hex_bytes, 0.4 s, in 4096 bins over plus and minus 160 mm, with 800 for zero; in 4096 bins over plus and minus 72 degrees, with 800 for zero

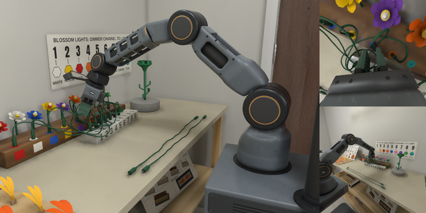R -278 277 980, -43 90 -8, -16 1 99, 20. Base. Camera 366, 0 25 97, 100 0 0

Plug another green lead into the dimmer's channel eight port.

73786D37A8426F375ACAD800800800
